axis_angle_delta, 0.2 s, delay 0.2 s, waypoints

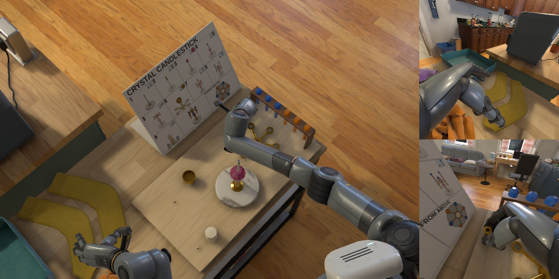R 797 -185 847, 47 11 -88, 22 -98 0, 15, tips 17 29 124, 25 62 125, 6 60 125, -13 40 66. L 539 421 1017, 67 -19 -71, -27 -96 0, 96, tips 17 13 122, 29 -106 123, 6 -107 125, -18 -107 121. Camera 68 270 2229, 43 -20 -88, -48 -88 -4

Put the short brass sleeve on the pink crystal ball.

right position: 0.0 0.0 0.4; gripper: 0.0; thumb: 0.0 1.0 -0.2; index: 0.0 -0.5 -0.1; middle: 0.0 -0.1 -0.1; ring: 0.0 0.0 -0.3
left position: 0.0 0.0 0.0
